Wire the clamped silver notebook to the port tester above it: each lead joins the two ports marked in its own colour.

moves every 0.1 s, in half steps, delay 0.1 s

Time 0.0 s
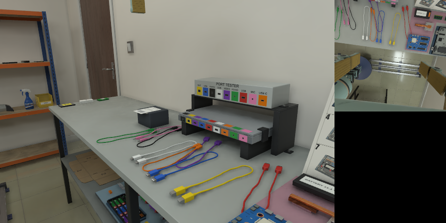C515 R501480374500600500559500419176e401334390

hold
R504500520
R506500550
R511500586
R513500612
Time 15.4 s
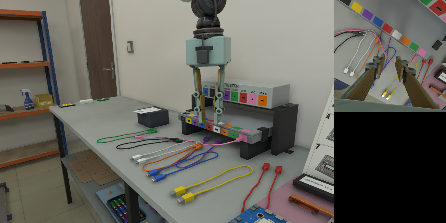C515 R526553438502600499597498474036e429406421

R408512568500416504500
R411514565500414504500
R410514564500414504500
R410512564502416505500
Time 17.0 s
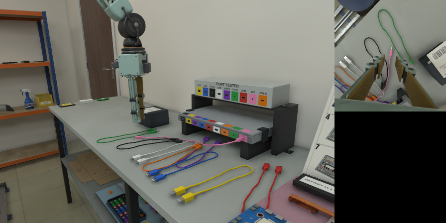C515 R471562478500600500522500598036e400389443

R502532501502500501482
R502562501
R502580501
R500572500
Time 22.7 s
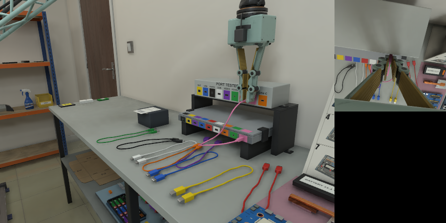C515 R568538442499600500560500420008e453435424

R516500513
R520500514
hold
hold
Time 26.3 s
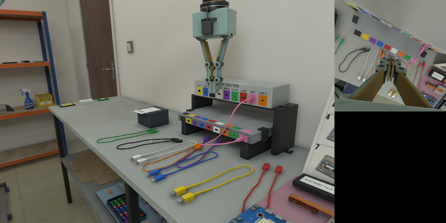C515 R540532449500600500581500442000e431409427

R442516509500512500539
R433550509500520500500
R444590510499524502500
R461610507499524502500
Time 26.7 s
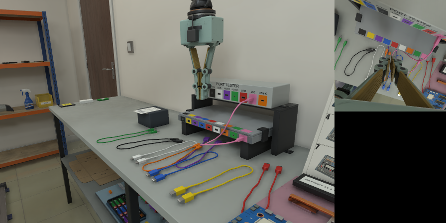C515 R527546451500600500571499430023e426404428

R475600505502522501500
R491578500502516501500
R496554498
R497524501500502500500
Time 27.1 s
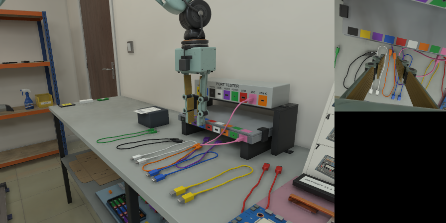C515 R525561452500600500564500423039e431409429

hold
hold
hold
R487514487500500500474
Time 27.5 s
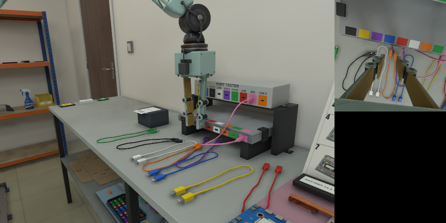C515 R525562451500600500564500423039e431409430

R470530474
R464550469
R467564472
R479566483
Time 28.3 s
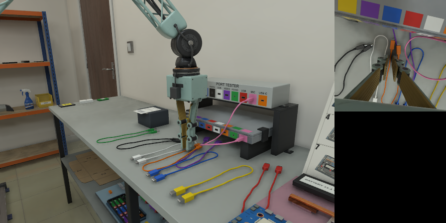C515 R517581445500600500564500423012e435413428

R500504500
R500506500500500500487
hold
hold
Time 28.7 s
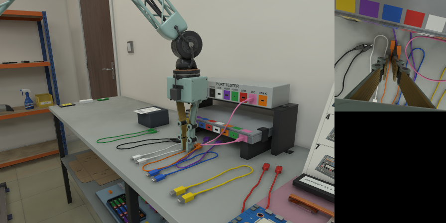C515 R517581445500600500564501423006e436414428

hold
R500500500
hold
hold
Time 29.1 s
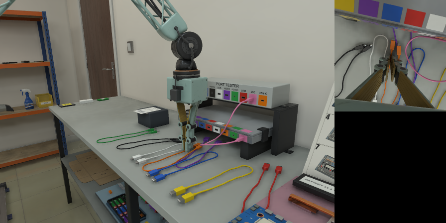C515 R517582445500600500564500423003e436414428

hold
R497492510
R495488520
R492494525
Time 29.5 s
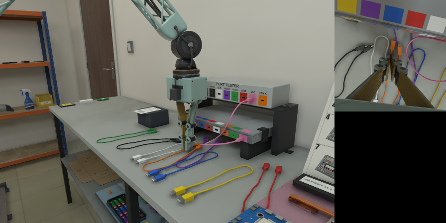C515 R517580447500600500564500423003e435413429

R494508526
R496510518
hold
hold
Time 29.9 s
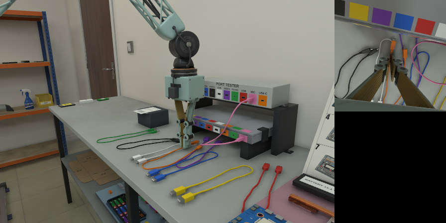C515 R516581450500600499564500423003e434413431

hold
hold
hold
R499504502500500500513
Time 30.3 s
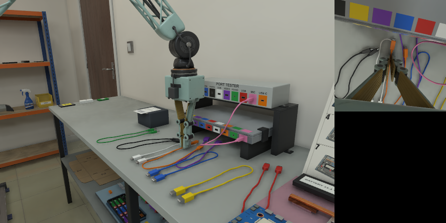C515 R516581450500600500564500423003e434413431

hold
R500504500
hold
R501492498501500498505
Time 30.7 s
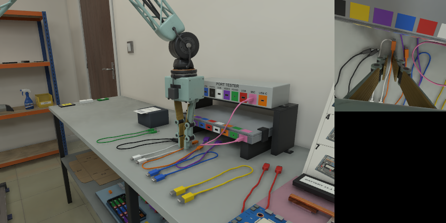C515 R516581451500600500564500423016e435413431

R500474500
R508468506
R527484518
R539504524
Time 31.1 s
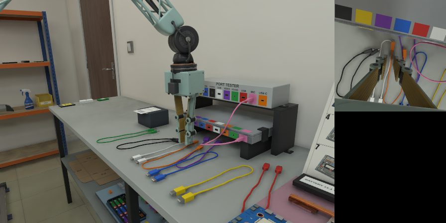C515 R519577453501600500564500423021e433412432

R538506523
R525502517
R512500508
hold
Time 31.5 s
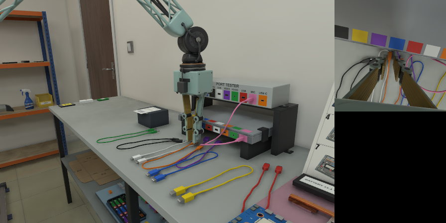C515 R524577456500600500564500423021e437416434

hold
R500500500
R501500503500498500500
R501500507500494500500
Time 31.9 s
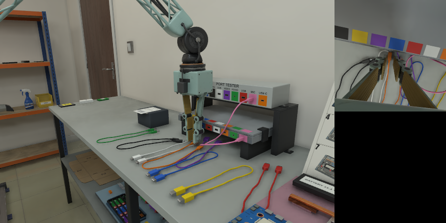C515 R524577456500600500565500424021e437416434

R501504507500492500500
R500510504
R500514500
R500512500
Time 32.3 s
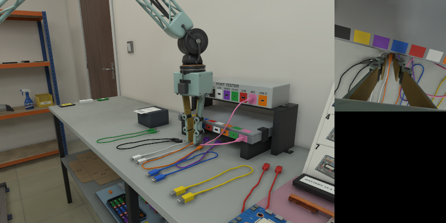C515 R524580457500600500567500426021e437417434

R500510500
hold
hold
R500498500500500500479
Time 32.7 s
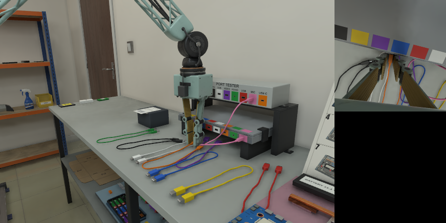C515 R524581457500600500567500426021e438418435

hold
hold
hold
hold
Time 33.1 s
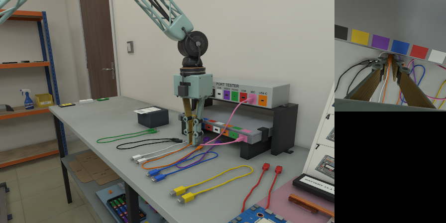C515 R524581457500600500567500426012e438418435

hold
R500472500
R501440498
R501404498500502500500
R504390496501504503500
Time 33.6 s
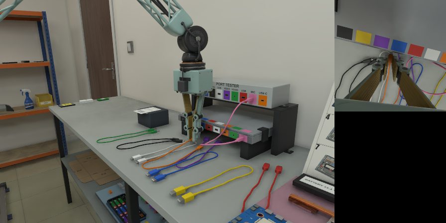C515 R524572457501600500567499426012e433412433

R510378489501506503500
R518378482499506502500
R530384470499506502500
R542396456499506502500
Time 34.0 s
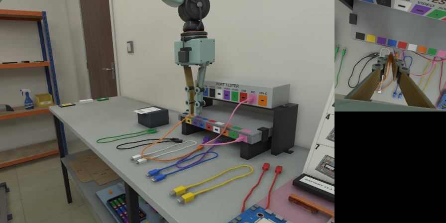C515 R528542453501600500564499423012e425404429

R560430438499506502500
R570460428499506502500
R564490434500506500500
R546500452
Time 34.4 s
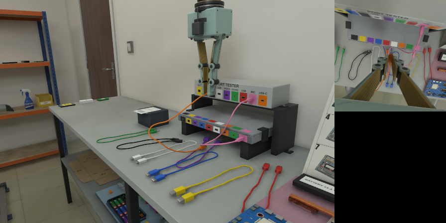C515 R540531441499600501561501420012e431408421

R524502474
hold
R501502498
hold
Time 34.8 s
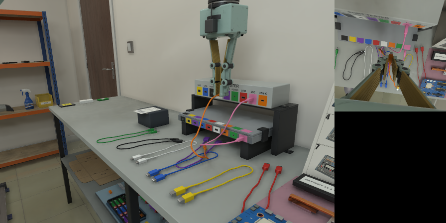C515 R544531436500600500560500420012e433410420

hold
hold
hold
hold
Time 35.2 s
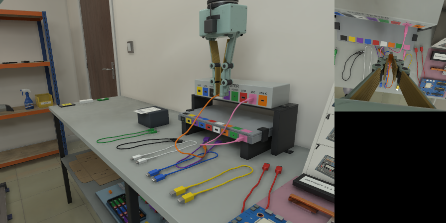C515 R544531436500600500560500420012e433410420

hold
hold
hold
hold
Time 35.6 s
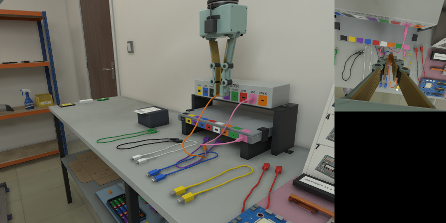C515 R544531436500600500560500420012e433410420

hold
hold
hold
hold
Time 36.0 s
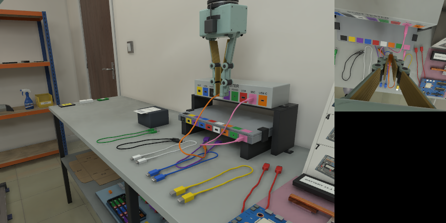C515 R544531436500600500560500420012e433410420

hold
R498502499
R487520491
R476540481
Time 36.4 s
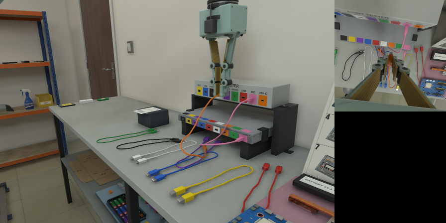C515 R544532436500600500560500420012e433409419

R481566484
R490584493
R498586499
R500568500
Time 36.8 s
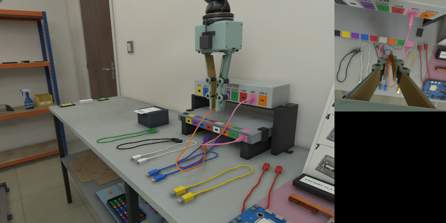C515 R540548433500600500560500420012e436412419

R499552502
R499542502
R500522500
hold
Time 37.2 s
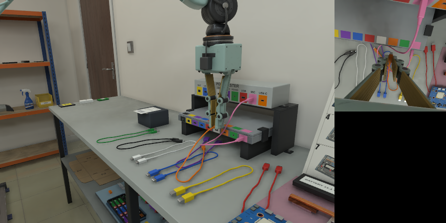C515 R540559433500600500560500420012e439415419

hold
hold
R508500506
R514500512
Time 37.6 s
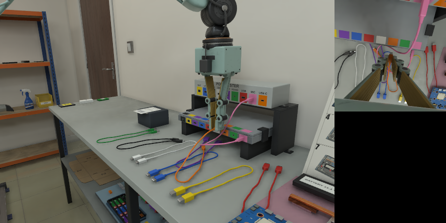C515 R540559433500600500560500420012e439416420

R512510508
R505520503
R500522500
R500518500
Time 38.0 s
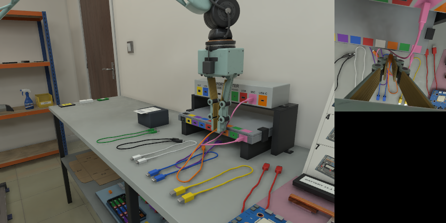C515 R542562435500600500560500420012e441419420

R500510500
R500504500
R502500501
R504500502
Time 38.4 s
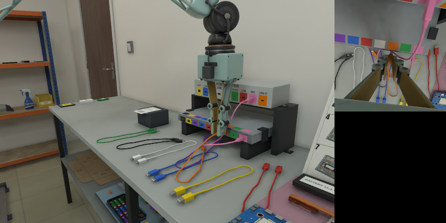C515 R543564435500600500560500420012e442419421

R506500505
R508500506
hold
hold
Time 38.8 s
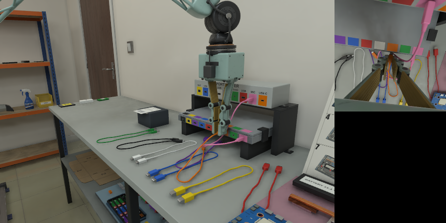C515 R543563435499600500560500420012e442420421

R508500506
R513500509
R517502511
R520502514
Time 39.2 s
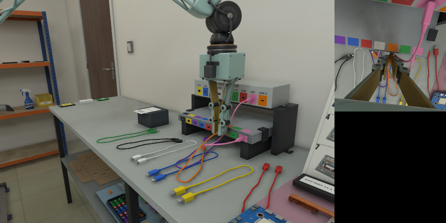C515 R543563435498600499560500420012e444421422

hold
R519502512
R513502506
R505502503
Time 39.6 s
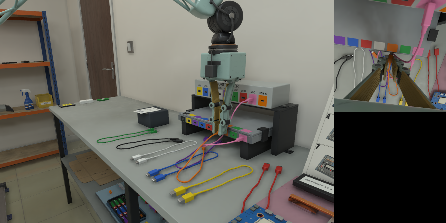C515 R543563435498600499560500420012e443421421

R504502502
hold
R504500504
hold
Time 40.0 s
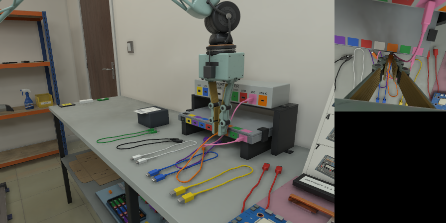C515 R543564435499600500560500420011e443420421

R503500504
R496500498
R490500493
R484500487
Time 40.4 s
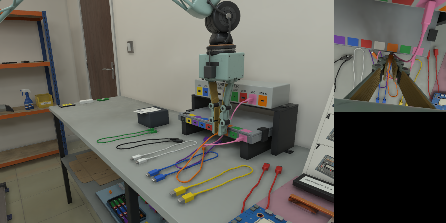C515 R542564435500600500560500420011e442419421

R486500488
R490500493
hold
hold
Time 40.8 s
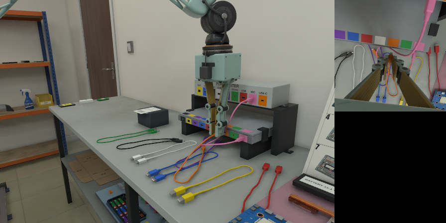C515 R540564433500600500560500420011e440417419

hold
R506500505502500496500
R512500508506500492500
R512500508
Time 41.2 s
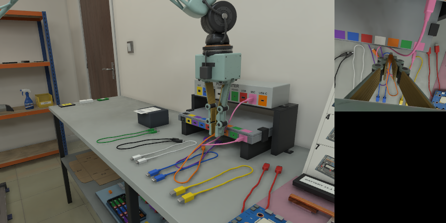C515 R541564434502600501560500420011e440417419

R508500506
R507502508501500498500
R510500507
R510500507
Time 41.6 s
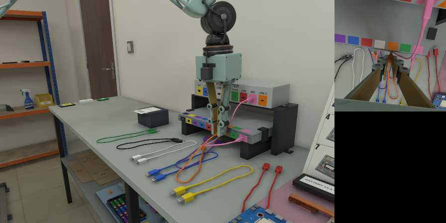C515 R543564435504600502560500420011e440417419

hold
hold
R493498496
R481494488
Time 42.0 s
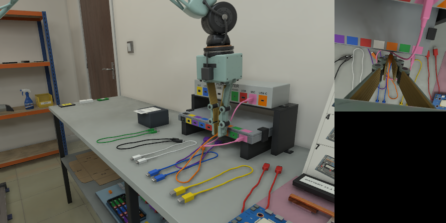C515 R543564435503600502559500420011e440417419

R483478489
R493466496
R498474499
hold
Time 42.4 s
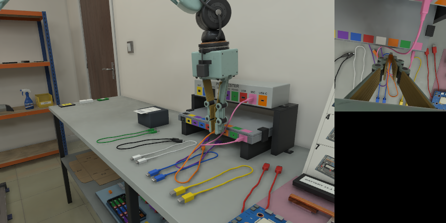C515 R540558433505600503560500420011e436413418

hold
hold
hold
R513498500
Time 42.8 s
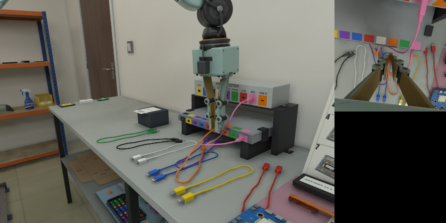C515 R540559433504600503560500420011e437413418

R525500499
R521512499
R507522499
R500524500
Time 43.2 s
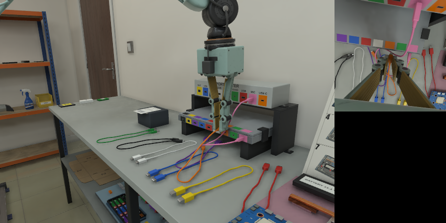C515 R544560433503600503560500420011e440417418

R499520502
R493510510
R487502516
hold
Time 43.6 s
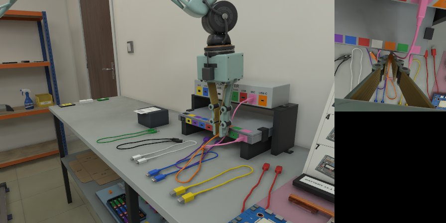C515 R543564434504600503560500420011e440416419

R500500500
R504502497
R504500500
R506500505
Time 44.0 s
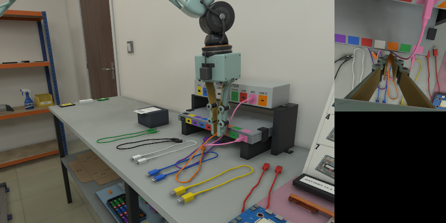C515 R543564435504600503560500420011e440417419

R508500506
R506500505
hold
hold
